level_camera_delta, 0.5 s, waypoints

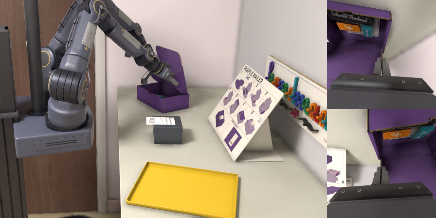R 77 527 1785, 65 62 43, -54 -2 84, 2. L -41 497 1958, 42 85 31, -61 1 80, 2. Base. Camera 1518, 1 35 94, 100 -4 0

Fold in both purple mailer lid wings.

R488524494516500475501 L480526488516501476501 B500500500
